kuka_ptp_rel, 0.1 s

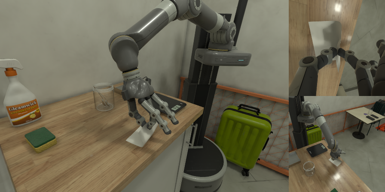R joints 57 69 11 52 -14 80 -132, 562 -495 60, 17 29 -94, 57 75 33, 0, tips 0 -11 177, 30 102 173, 0 10 179, -30 101 173. Torso joints 898. Camera 1021 -540 382, -91 7 -41, 6 100 3

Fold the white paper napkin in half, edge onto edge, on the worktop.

PTP_REL {A1 1.86, A2 2.18, A3 1.19, A4 -2.80, A5 0.60, A6 2.62, A7 -2.83}
GRIP(0.3)
